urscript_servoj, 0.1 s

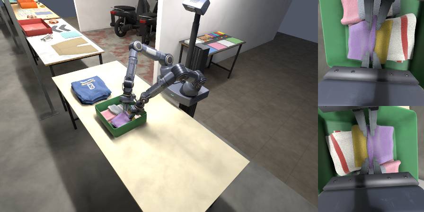R joints 1 61 14 86 -47 15 -51, 612 -27 76, 39 35 -85, 91 -1 41, 12. L joints -2 59 8 87 -46 16 -51, 613 59 76, 39 -26 -88, -91 1 -41, 9. Torso joints 576. Base. Camera 1111 931 1045, -51 -57 -64, -78 62 8
servoj([0.0100, 1.0606, 0.2384, 1.5008, -0.8211, 0.2640, -0.8815]) # right
rq_move(227) # right
servoj([-0.0392, 1.0230, 0.1373, 1.5130, -0.8039, 0.2878, -0.8842]) # left
rq_move(235) # left
set_torso([0.576])
set_base([0.000, 0.000, 0.0000])

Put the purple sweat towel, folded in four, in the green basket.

servoj([0.0112, 1.0609, 0.2410, 1.4994, -0.8203, 0.2672, -0.8831]) # right
rq_move(204) # right
servoj([-0.0373, 1.0231, 0.1402, 1.5117, -0.8032, 0.2910, -0.8861]) # left
rq_move(212) # left
